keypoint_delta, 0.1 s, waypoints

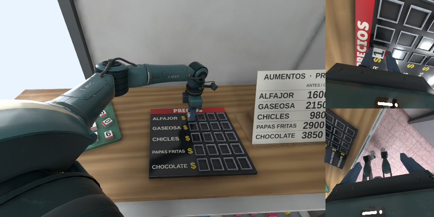R 335 235 113, 0 100 0, 76 0 -64, 110. L 128 474 523, 2 100 0, 3 0 -100, 37. Base. Head 40 40. Camera 509, 0 64 77, 100 0 0

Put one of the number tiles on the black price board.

R500500501500500499500500499 L500502500500500491500500509 B500500501 E498500
